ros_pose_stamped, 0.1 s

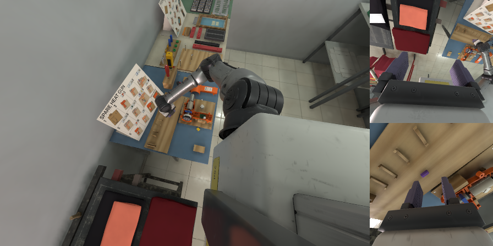R 339 -422 921, -11 -19 -98, -52 -82 22, 44. L 454 118 1521, 0 0 -100, 0 -100 0, 94. Base. Head -80 69. Camera 170 -55 1711, 6 -36 -93, -98 -17 0
right_pose: {position: {x: 0.3387, y: -0.4216, z: 0.9209}, orientation: {x: 0.955, y: -0.277, z: -0.028, w: 0.106}}
right_gripper: {position: 0.0437}
left_pose: {position: {x: 0.4538, y: 0.1185, z: 1.5206}, orientation: {x: -1.000, y: 0.000, z: 0.000, w: 0.000}}
left_gripper: {position: 0.0940}
base: {forward: 0.0000, left: 0.0000, turn_left: 0.000}
head: {pan: -1.396, tilt: 1.198}

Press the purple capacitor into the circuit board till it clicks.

right_pose: {position: {x: 0.3412, y: -0.4217, z: 0.9205}, orientation: {x: 0.904, y: -0.394, z: 0.016, w: 0.167}}
left_pose: {position: {x: 0.4538, y: 0.1185, z: 1.5208}, orientation: {x: -1.000, y: 0.000, z: 0.000, w: 0.000}}
base: {forward: -0.0001, left: 0.0000, turn_left: 0.000}
head: {pan: -1.394, tilt: 1.198}
